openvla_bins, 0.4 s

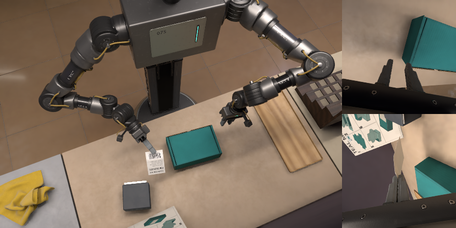R -79 162 1263, 61 78 11, -9 -8 99, 0. L 259 40 1355, -19 50 84, -94 16 -31, 28. Base. Camera 2251, 1 -40 -92

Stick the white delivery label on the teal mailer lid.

202 98 141 128 123 117 0 128 128 128 128 128 128 65 128 128 128
